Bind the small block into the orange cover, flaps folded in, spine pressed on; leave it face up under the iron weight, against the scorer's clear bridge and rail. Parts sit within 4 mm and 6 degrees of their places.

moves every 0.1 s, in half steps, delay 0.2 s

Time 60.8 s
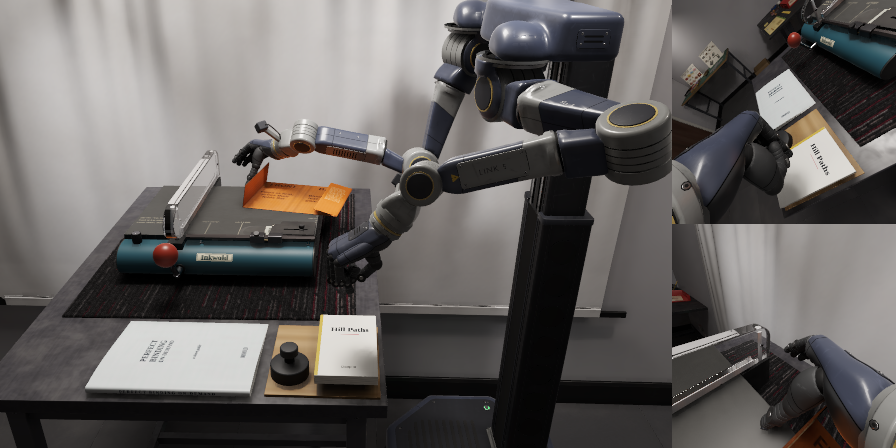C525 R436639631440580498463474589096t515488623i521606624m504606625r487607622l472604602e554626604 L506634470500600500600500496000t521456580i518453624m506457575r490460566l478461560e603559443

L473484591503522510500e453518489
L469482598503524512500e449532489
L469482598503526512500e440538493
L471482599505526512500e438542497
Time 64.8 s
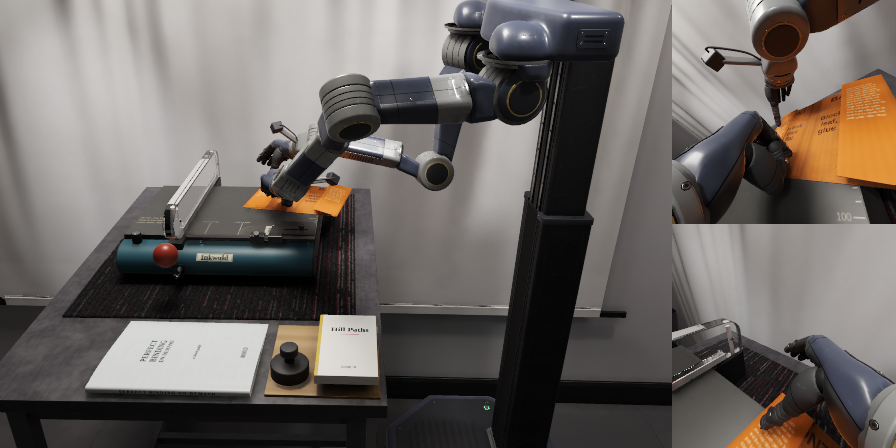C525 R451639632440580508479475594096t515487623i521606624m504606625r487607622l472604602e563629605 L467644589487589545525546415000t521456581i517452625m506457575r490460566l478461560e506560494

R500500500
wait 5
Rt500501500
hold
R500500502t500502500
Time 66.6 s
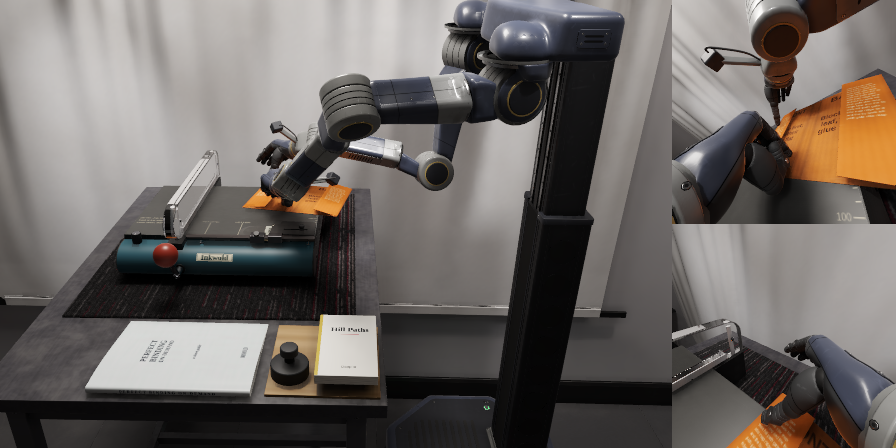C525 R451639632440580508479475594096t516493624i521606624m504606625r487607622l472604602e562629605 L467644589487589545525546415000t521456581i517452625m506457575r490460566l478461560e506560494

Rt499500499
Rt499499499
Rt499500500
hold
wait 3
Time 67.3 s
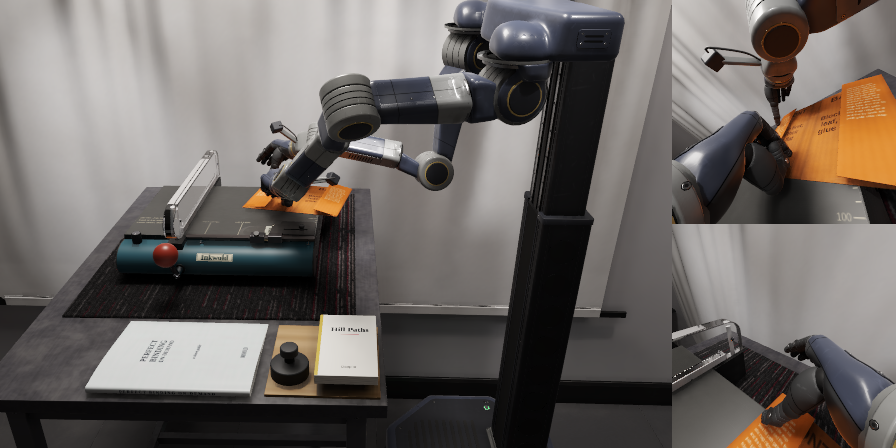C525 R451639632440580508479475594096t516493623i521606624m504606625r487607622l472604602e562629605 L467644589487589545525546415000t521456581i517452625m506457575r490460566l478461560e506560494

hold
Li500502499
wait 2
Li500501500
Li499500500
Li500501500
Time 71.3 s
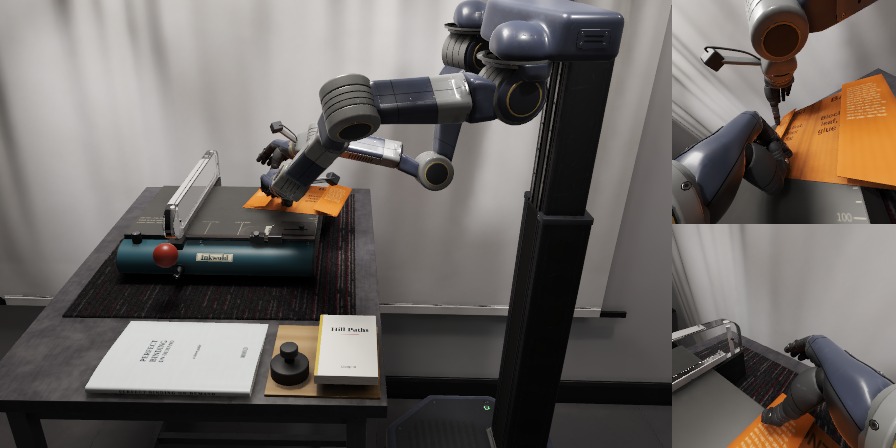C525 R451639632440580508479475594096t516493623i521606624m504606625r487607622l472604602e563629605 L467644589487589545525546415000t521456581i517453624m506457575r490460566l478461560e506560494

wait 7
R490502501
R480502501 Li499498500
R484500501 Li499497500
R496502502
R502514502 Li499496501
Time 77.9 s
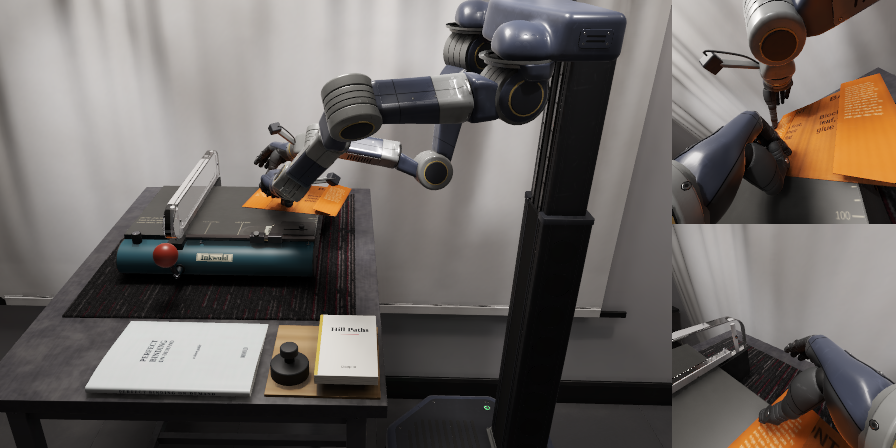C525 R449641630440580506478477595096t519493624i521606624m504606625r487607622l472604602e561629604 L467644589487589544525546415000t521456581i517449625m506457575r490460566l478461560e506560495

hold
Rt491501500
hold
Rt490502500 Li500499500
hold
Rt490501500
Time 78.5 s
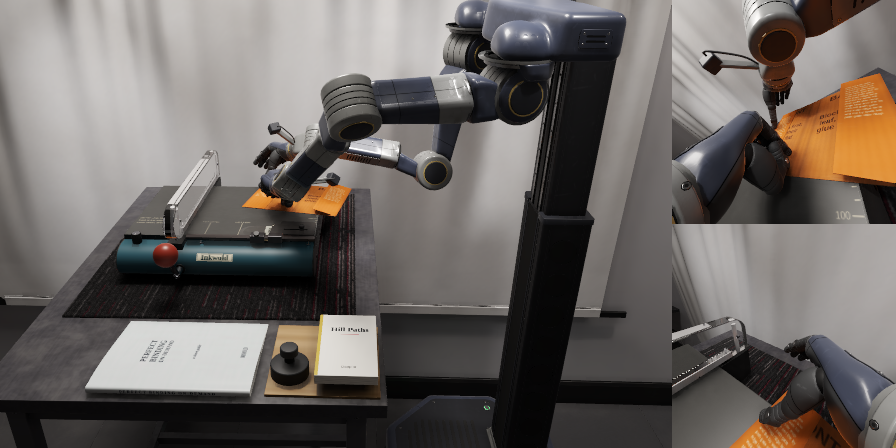C525 R449640630440579506479477595096t518493623i521606624m504606625r487607622l472604602e561628604 L467644589487589544525546415000t521456581i517449625m506457575r490460566l478461560e506560495

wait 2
Rt490501499
hold
Rt491500499
Rt491500499
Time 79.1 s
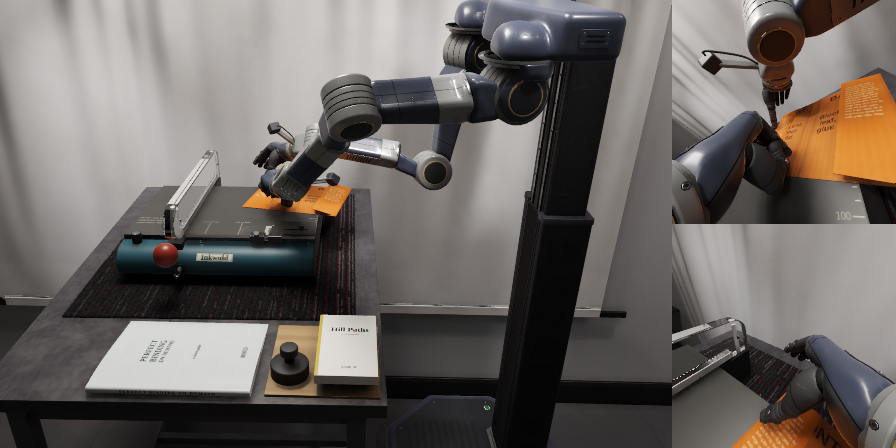C525 R448640630439579506479477595096t518493624i521606624m504606625r487607622l472604602e561628604 L467644589487589544525546415000t521456581i517449625m506457575r490460566l478461560e506560495

hold
Rt492500499
hold
hold
Rt493500499
Rt494500499
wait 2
R500518502
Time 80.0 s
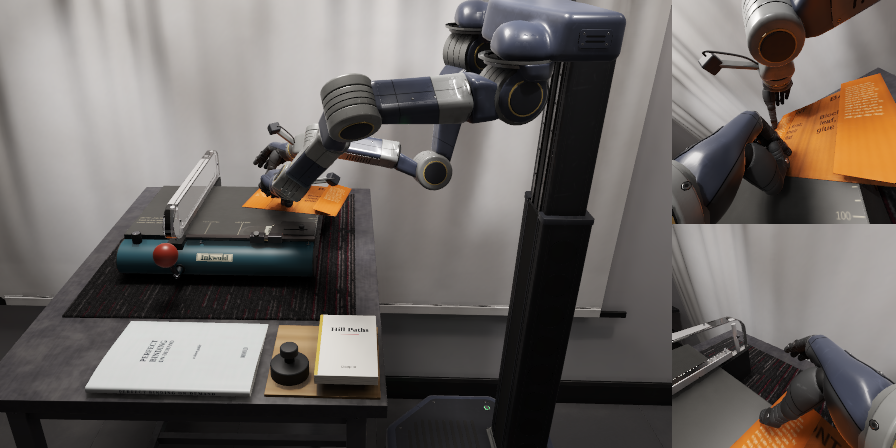C525 R449641630440580506479477595096t519492622i521606624m504606625r487607622l472604602e561628604 L467644589487589544525546415000t521456581i517449625m506457575r490460566l478461560e506560495

hold
hold
Rt493500500
hold
hold
hold
hold
hold
Li500499500
Rt492500500
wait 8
Rt491500500
hold
hold
hold
hold
hold
hold
Li499499500
hold
hold
R500516502
R502502502
R504484502
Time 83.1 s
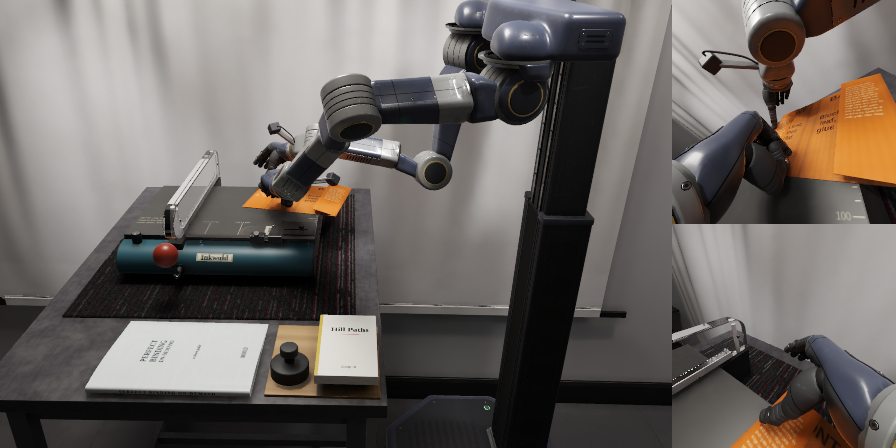C525 R449640630440579506479477595096t519493623i521606624m504606625r487607622l472604602e561628604 L467644589487589544525546415000t521456581i517450625m506457575r490460566l478461560e506560495

R506468502
R506462498t498499500
R506474498t503496500
Rt504496500 Li499498500
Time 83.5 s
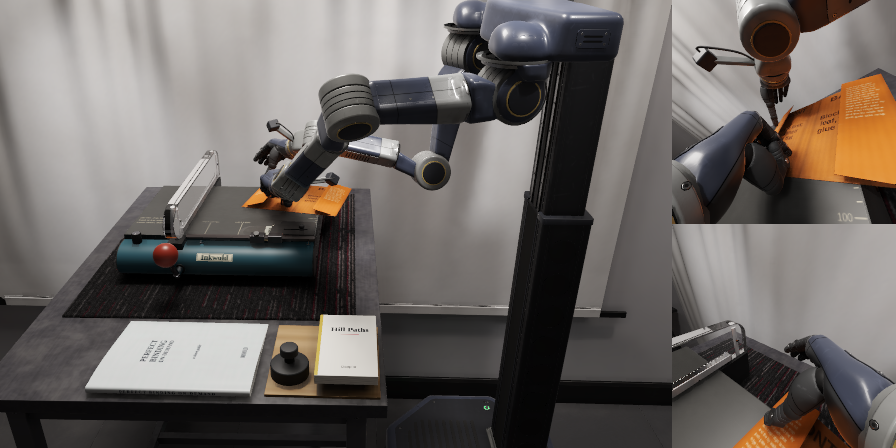C525 R449637630441580508479475595096t511493623i521606624m504606625r487607622l472604602e560628604 L467644589487589545525546415000t521456581i517450625m506457575r490460566l478461560e506560494

Li499498500
Rt502498500
hold
Li499497500
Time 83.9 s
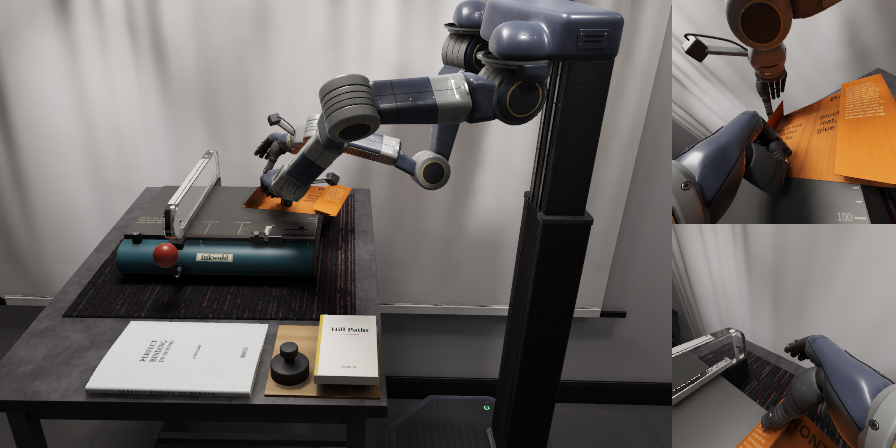C525 R450634630440580508479475594096t514489623i521606624m504606625r487607622l472604602e560628603 L467644589487589544525546415000t521456581i517450625m506457575r490460566l478461560e506560494

hold
R502506502
R504520504500502500500
R502530506
R492524506
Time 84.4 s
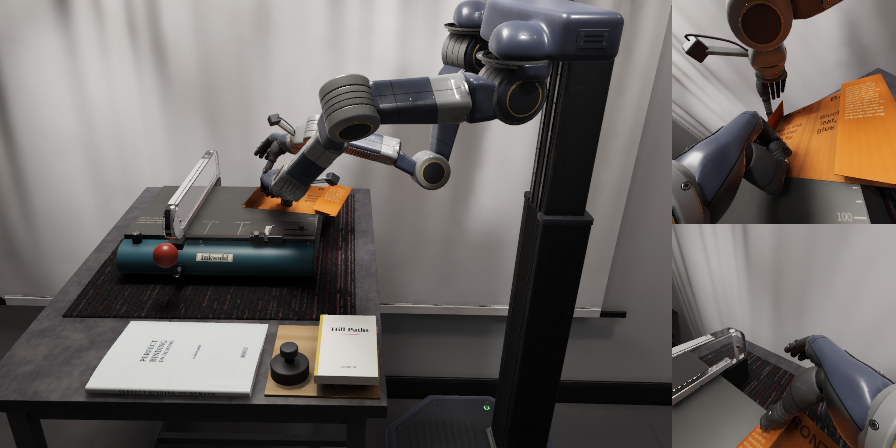C525 R450634630440580508479474594096t515488623i521606624m504606625r487607622l472604602e560628603 L467644589487589544525546415000t521456581i517450625m506457575r490460566l478461560e506560494

R486514505
R490506503t499501500
R498506502
R500518500 Li499497500
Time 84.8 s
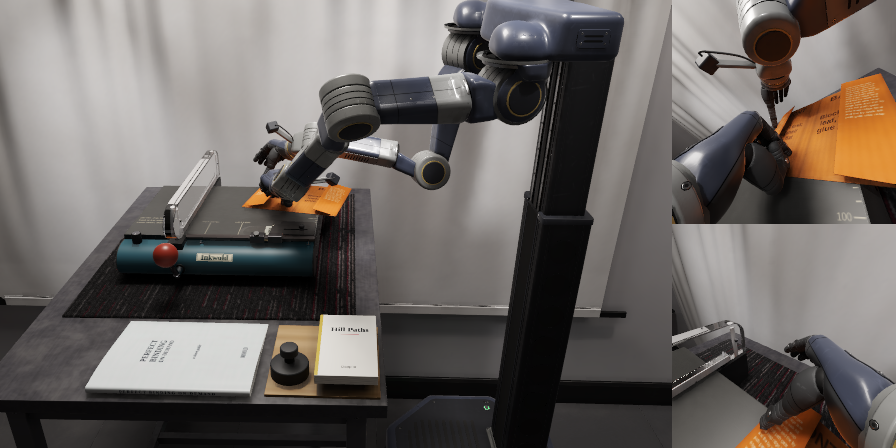C525 R448639631441580509480475595096t516487623i521606624m504606625r487607622l472604602e560628604 L467644589487589544525546415000t521456581i517450625m506457575r490460566l478461560e506560494

R502524500
R502524500t498501500
hold
Rt494500500
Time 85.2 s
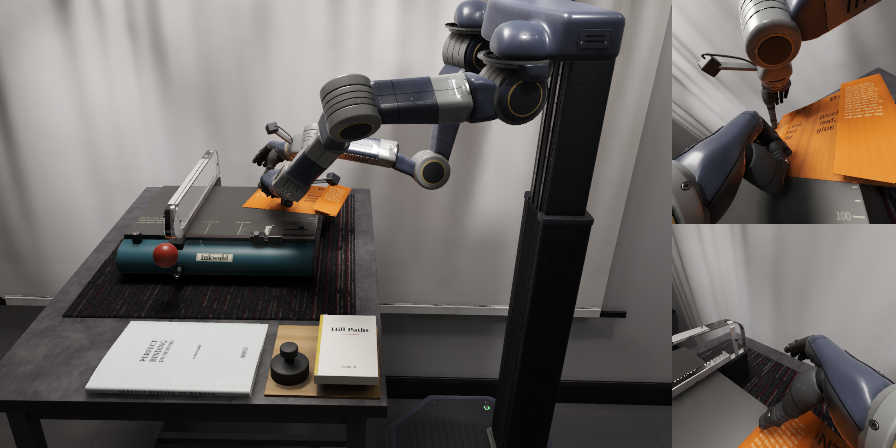C525 R448640631440579508480475595096t518488623i521606624m504606625r487607622l472604602e560628604 L467644589487589544525546415000t521456581i517449625m506457575r490460566l478461560e506560494

R496520500t493500500
hold
Rt492500499
hold
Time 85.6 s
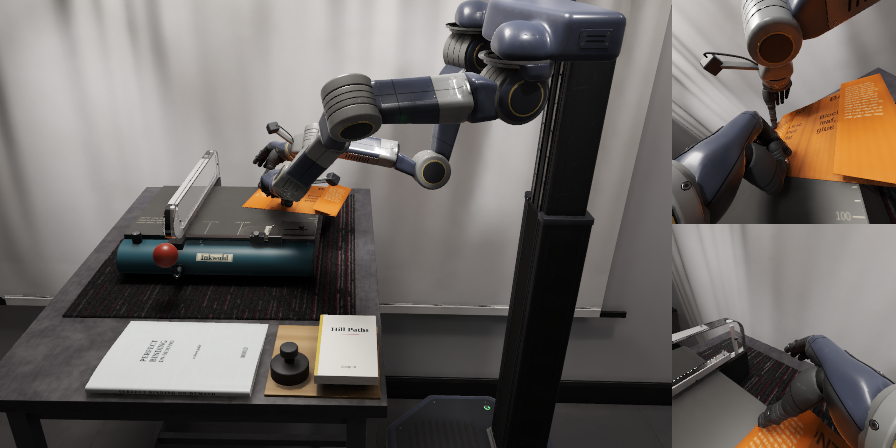C525 R448640632440580506479477595096t518488623i521606624m504606625r487607622l472604602e560628604 L467644589487589544525546415000t521456581i517449625m506457575r490460566l478461560e506560495

Rt491500499
Rt491500499
Rt490500499
hold
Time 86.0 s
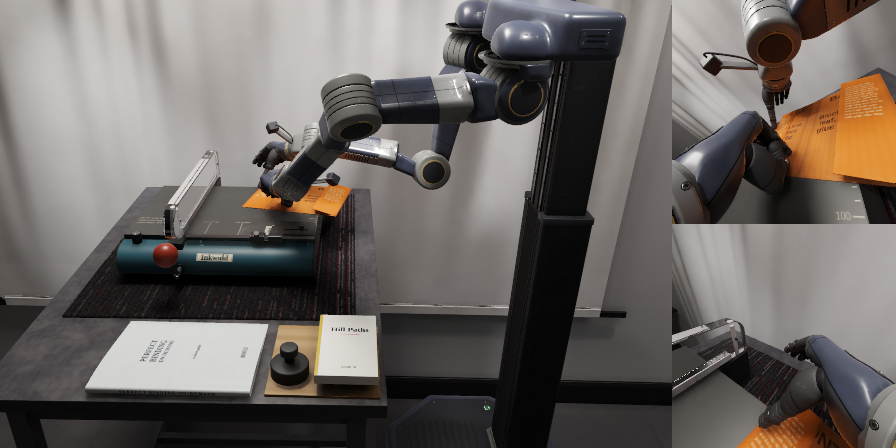C525 R448640631440580506479477595096t517488623i521606624m504606625r487607622l472604602e560628604 L467644589487589544525546415000t521456581i517449625m506457575r490460566l478461560e506560495

Rt490500498
Rt489500498
Rt488500498
Rt491500498
hold
Rt490501499
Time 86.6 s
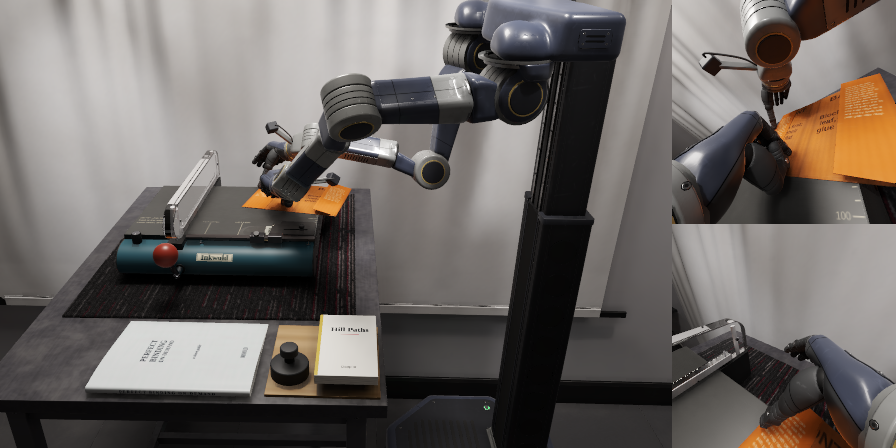C525 R447640631440579506480477595096t516489623i521606624m504606625r487607622l472604602e560628604 L467644589487589544525546415000t521456581i517449625m506457575r490460566l478461560e506560495

R502508502t492501499
R500498500t496500499
R498494502t501499499
R498496504t498500499
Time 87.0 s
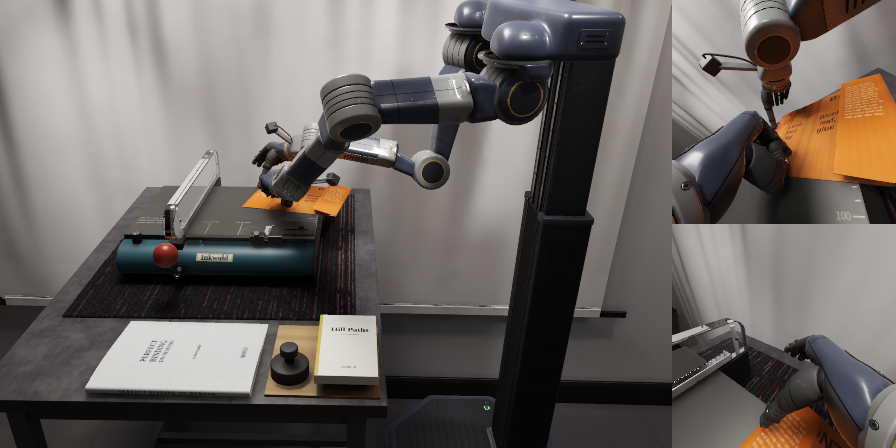C525 R447640631440580506480477595096t517489623i521606624m504606625r487607622l472604602e560628604 L467644589487589544525546415000t521456581i517449625m506457575r490460566l478461560e506560495

Rt499501500
R500500500t496501500
R500510500t497501500
R500522500t499501500
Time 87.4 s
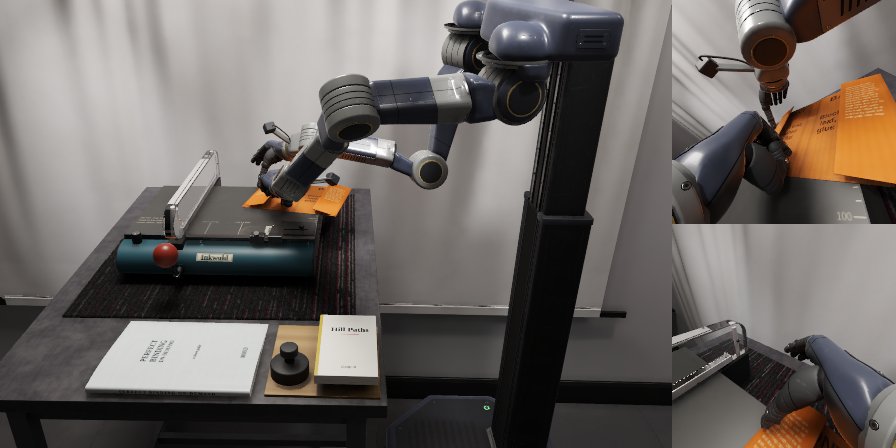C525 R447640631441580509480475595096t515489621i521606624m504606625r487607622l472604602e559628604 L467644589487589544525546415000t521456581i517450625m506457575r490460566l478461560e506560494

R502524502t498502501
Rt498502501
Rt501502501
Rt496502500
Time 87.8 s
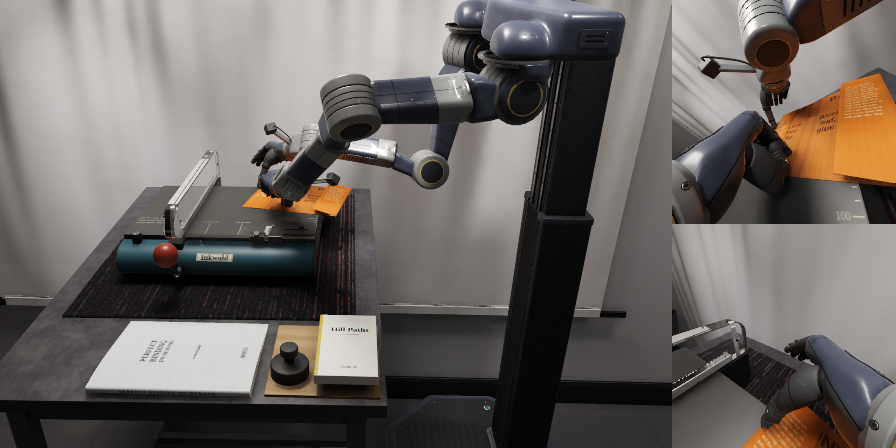C525 R447640632440579508480476595096t516489622i521606624m504606625r487607622l472604602e559628604 L467644589487589544525546415000t521456581i517449625m506457575r490460566l478461560e506560495

Rt497502500
Rt495503500
hold
Rt498503501
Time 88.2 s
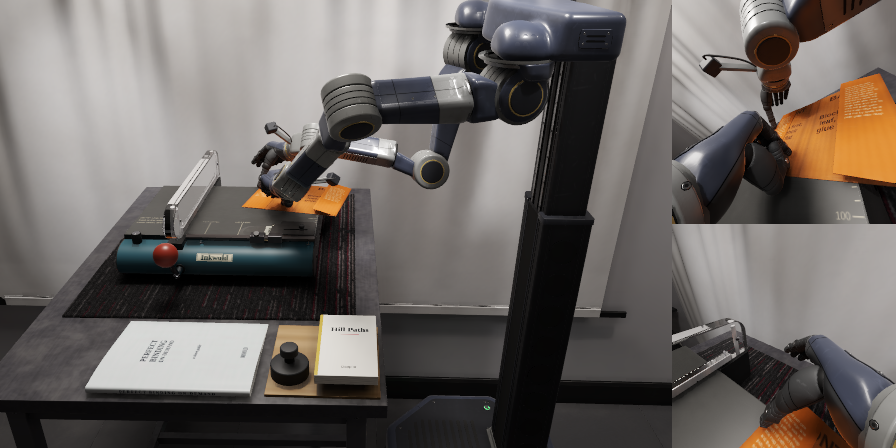C525 R447641632440580506479477595096t517489622i521606624m504606625r487607622l472604602e559628604 L467644589487589544525546415000t521456581i517449625m506457575r490460566l478461560e506560495

Rt496503501
Rt497503501 Li500498500
hold
Rt498503501
Rt496503501
Rt497503500
Rt498503500
Rt499503500 Li499499500
R498518500t497503501
R500504500
R502486500t496503501
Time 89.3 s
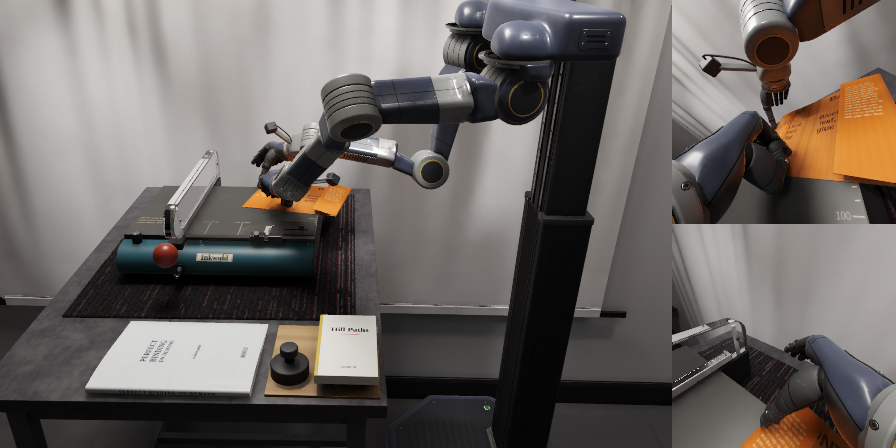C525 R447641631440580506479477595096t517489622i521606624m504606625r487607622l472604602e559628604 L467644589487589544525546415000t521456581i517449625m506457575r490460566l478461560e506560495

R502470500t500502500
R504460498t499499501
R506470498t501496500
R504488500t499496500
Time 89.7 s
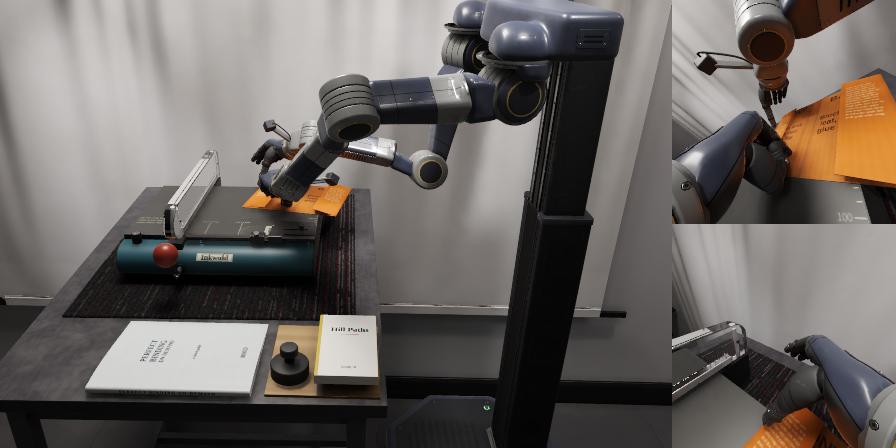C525 R447638631441580508480475595096t514492623i521606624m504606625r487607622l472604602e558628603 L467644589487589545525546415000t521456581i517450625m506457575r490460566l478461560e506560494

Rt501498499 Li499498500
hold
hold
Li499497500
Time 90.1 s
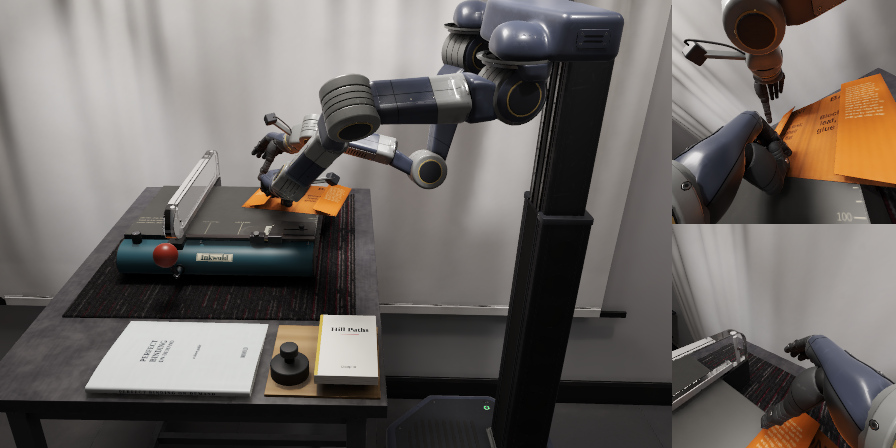C525 R447634631441580509480475595096t515488623i521606624m504606625r487607622l472604602e558627603 L467644589487589544525546415000t521456581i517450625m506457575r490460566l478461560e506560494

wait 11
Li499497500
hold
hold
hold
Li499497501
hold
Li499498500
Li500499499
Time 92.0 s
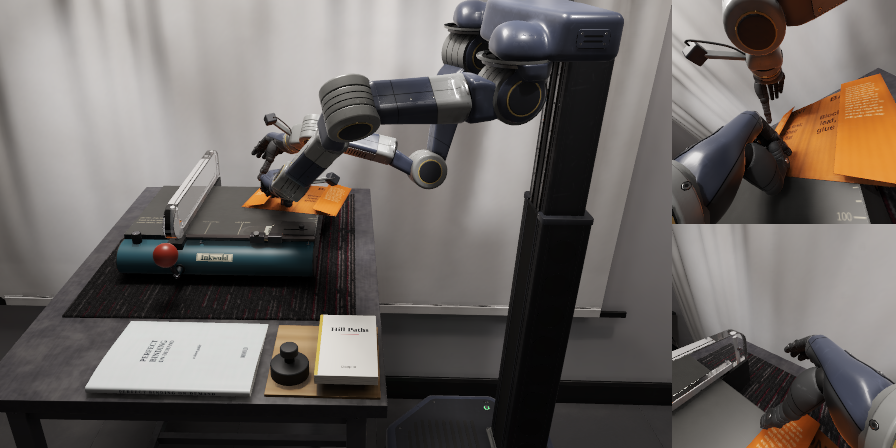C525 R447634631440580509480474595096t515488623i521606624m504606625r487607622l472604602e558627603 L467644589487589544525546415000t521456581i517449625m506457575r490460566l478461560e506560494

Li500498500
Li500501499
Li500502500
hold
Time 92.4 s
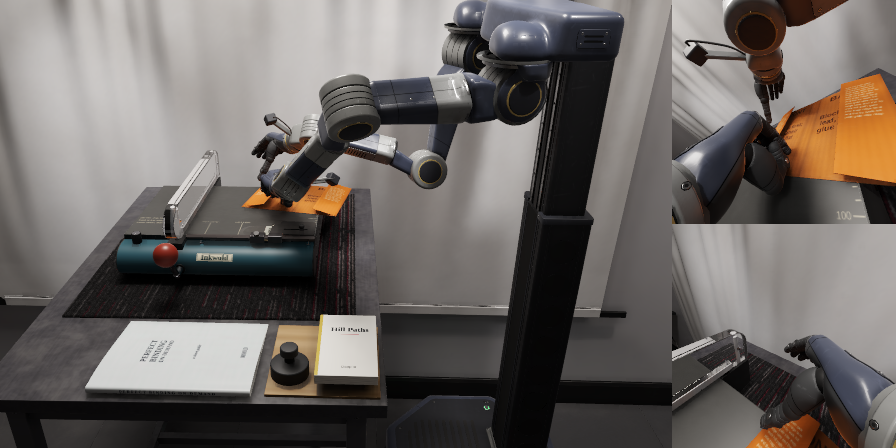C525 R447634631440580509480474595096t515488623i521606624m504606625r487607622l472604602e558627603 L467644589487589545525546415000t521456581i516447625m506457575r490460566l478461560e506560494

Li500503499
Li500503499
Li500504499
hold
Li501504499
hold
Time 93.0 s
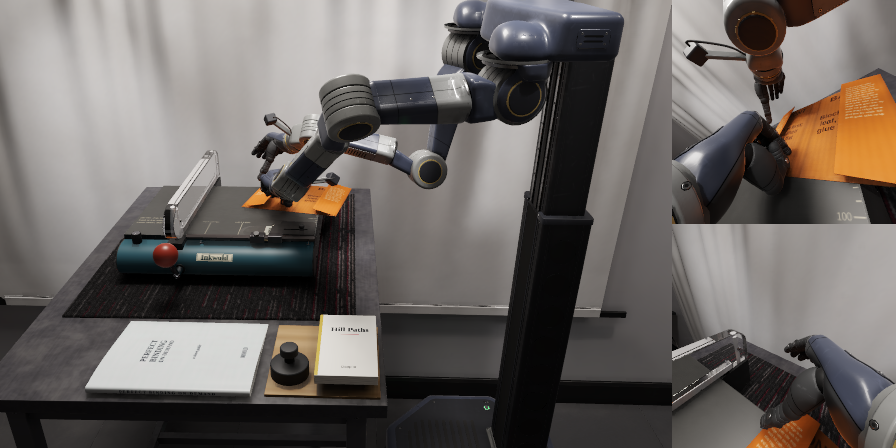C525 R447634631440580509480474595096t515488623i521606624m504606625r487607622l472604602e558627603 L467644589487589545525546415000t521456581i517448625m506457575r490460566l478461560e506560494

Li501504499
Li501505499
hold
Li501507498
hold
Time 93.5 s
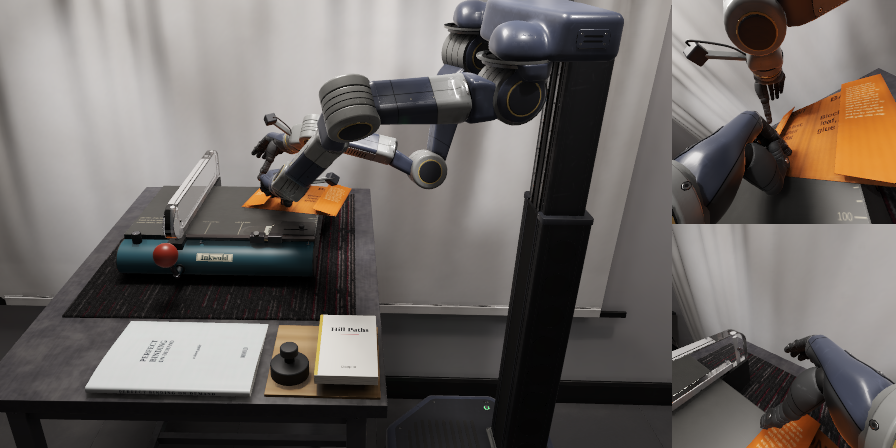C525 R447634631440580509480474595096t515488623i521606624m504606625r487607622l472604602e558627603 L467644589487589545525546415000t521456581i517449625m506457575r490460566l478461560e506560494

Li501508497
hold
Li500505498
Li501505498
hold
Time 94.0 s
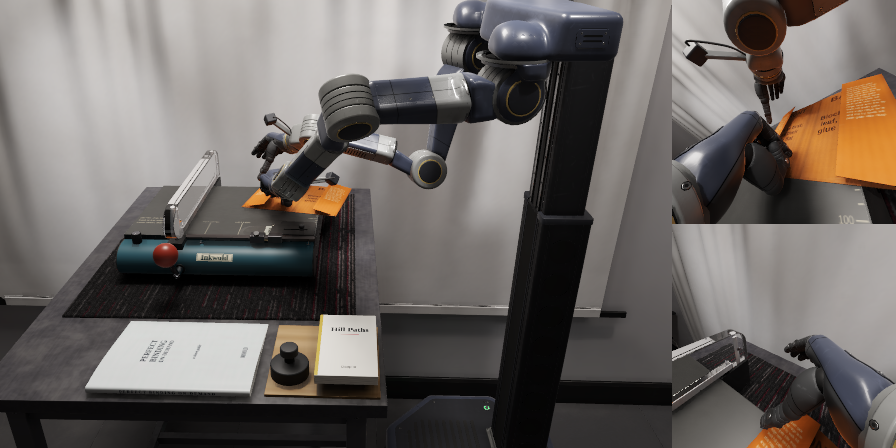C525 R447634631440580509480475595096t515488623i521606624m504606625r487607622l472604602e558627603 L467644590487589545525546415000t521456581i517452624m506457575r490460566l478461560e506560494

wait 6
Li500504498
R504498500 L504508494
R528498496498498498500 L502490492
R561498491494496494500 L501466490498498500500
R587496489490496491500 L494452468498490500500i500503499
R599494487490494491500 L485456437498482500500i500501500
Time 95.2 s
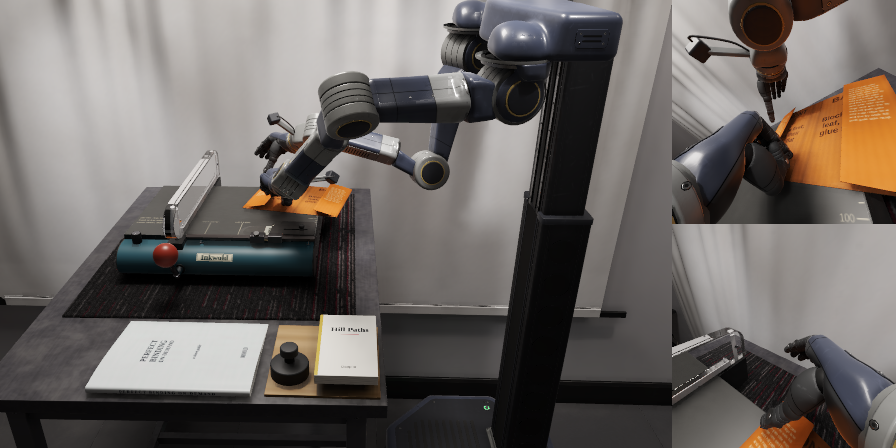C525 R451634631442581507479476595096t515488623i521606624m504606625r487607622l472604602e560628604 L466643589487589544525545415000t521456580i518456623m506457575r490460566l478461560e506559494

R601496484491494489500 L482466425498480500500i500499501
R599498479491492487500 L482476431498482498500i500498501
R597504477493492484500 L488486457498488500500i500497501
R598508475495490482500 L497496486i499497501
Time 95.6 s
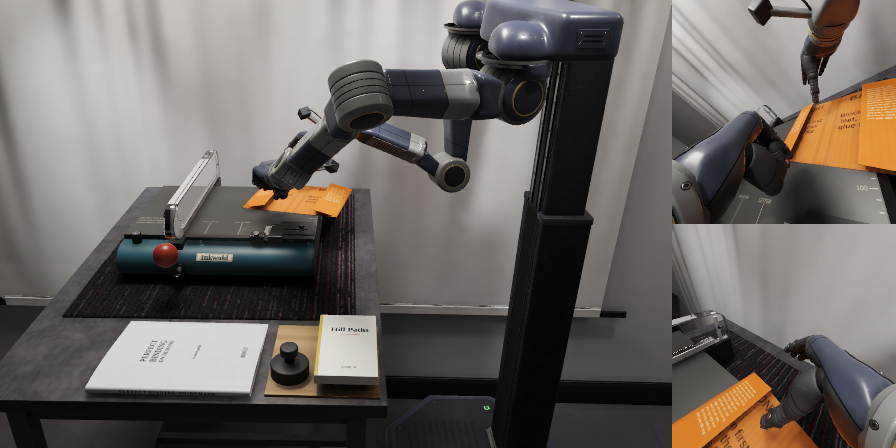C525 R473633627447585499473484595096t515488623i521606624m504606625r487607622l472604602e574632611 L463634576482590541536544418000t521456581i518456623m506457575r490460566l478461560e511553483

R596512471495488482500
R592514467495488480500
R580524468495488482500 L502500500
R564534473497490484500
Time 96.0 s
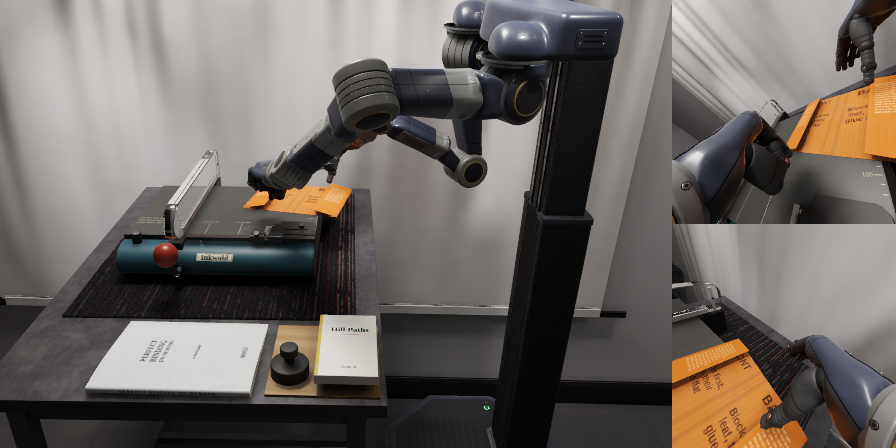C525 R494635621458591492464492593096t515488623i521606624m504606625r487607622l472604602e587633621 L462633572481590539539544419000t521456581i517453624m506457575r490460566l478461560e513551479

R537542486499494490500e524490537
R508544498e515492525
R492530508e504498504
R485510511e495502490
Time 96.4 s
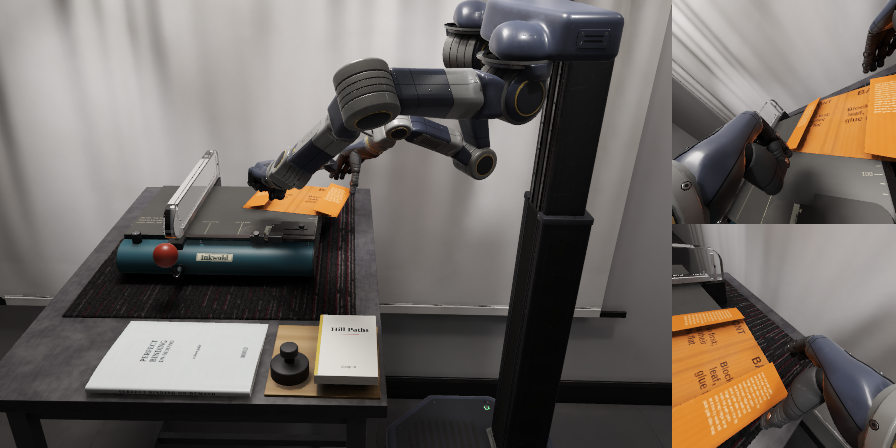C525 R505643617467594488458497591096t515488623i521606624m504606625r487607622l472604602e595631631 L462633572481590539539544419000t521456581i517453624m506457575r490460566l478461560e513551479

R481500511e491502483
R481498513
R483498513
R485500513
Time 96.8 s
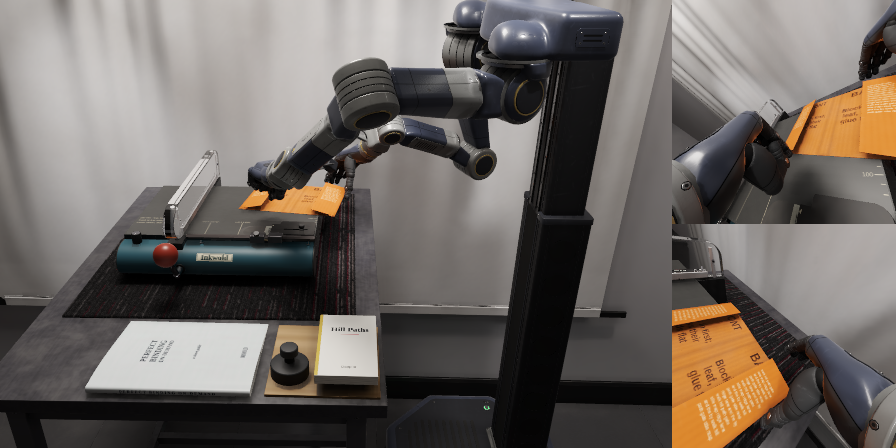C525 R501646619468594488458497591096t515488623i521606624m504606625r487607622l472604602e595631631 L461633572481590539539544419000t521456581i517453624m506457575r490460566l478461560e513551479

R485500515
R483498515
R483498515
R483500513
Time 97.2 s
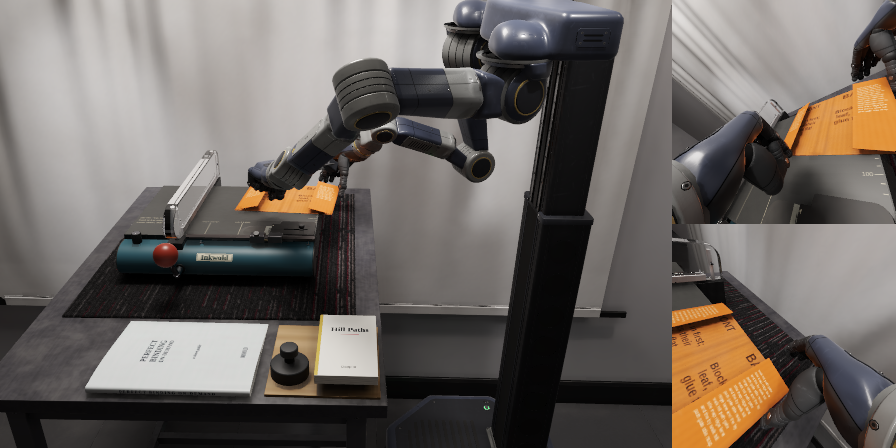C525 R497646622468594488458497591096t515488623i521606624m504606625r487607622l472604602e593631628 L461633572481590539539544419000t521456581i517453624m506457575r490460566l478461560e513551479

R483500511
R485498513
R495496512
R510494507
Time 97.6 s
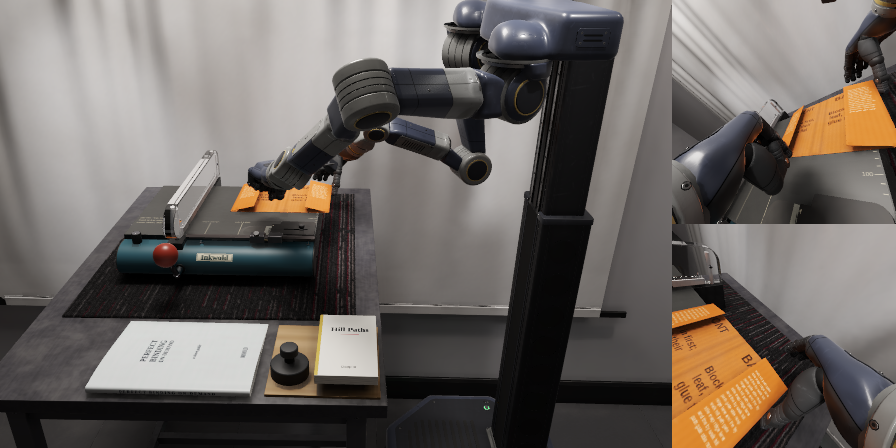C525 R493646625468594488458497591096t515488623i521606624m504606625r487607622l472604602e591632624 L461633572481590539539544419000t521456581i517453624m506457575r490460566l478461560e513551479

R512494503
hold
R504498498
hold
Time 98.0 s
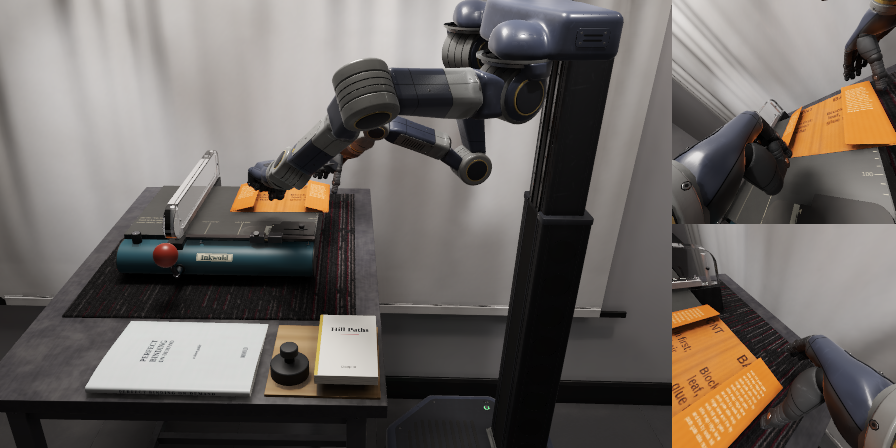C525 R493645626468594488458497591096t515488623i521606624m504606625r487607622l472604602e591632624 L462633572481590539539544419000t521456581i517453624m506457575r490460566l478461560e513551479

hold
hold
L504498500
hold
L504498498
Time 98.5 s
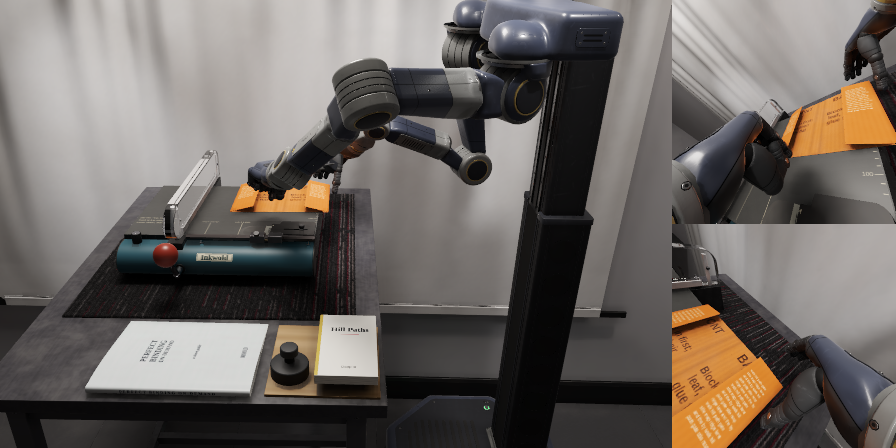C525 R494645626468594488458497591096t515488623i521606624m504606625r487607622l472604602e591632624 L461633572481590539539544419000t521456581i517453624m506457575r490460566l478461560e513551479

hold
hold
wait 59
R504468508500496502500 L475518513498494498500
R499442522500492506500 L453540523494490496500
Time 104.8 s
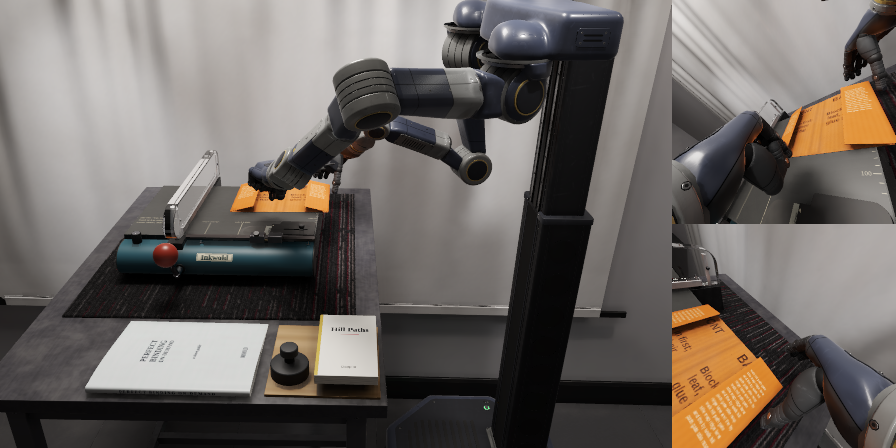C525 R494645626468594488458497591096t515488623i521606624m504606625r487607622l472604602e591632624 L462633572481590539539544419000t521456581i517453624m506457575r490460566l478461560e513551479

R471456547495492516500 L461548522494492498500
R444482569493492526500 L479544517
R436492579492490530500 L495530518
R436494579492490532500 L501514520
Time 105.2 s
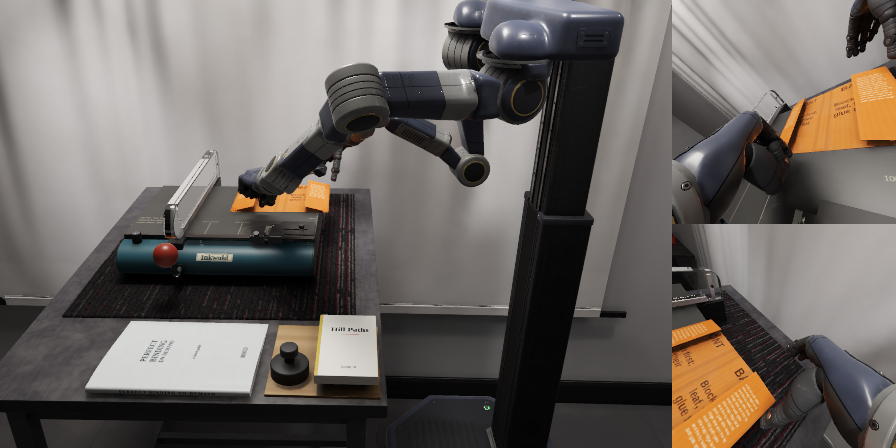C525 R491637631463592485454496589096t515488623i521606624m504606625r487607622l472604602e590632622 L454640575481591536544541420000t521456581i517453624m506457575r490460566l478461560e509555487

R430498574490492534500 L501506524500502500500
R420504566490494534500 L501506526500504500500
R409514549490494532500 L500506528500504500500
R402524529488492529500 L501502526498504500500
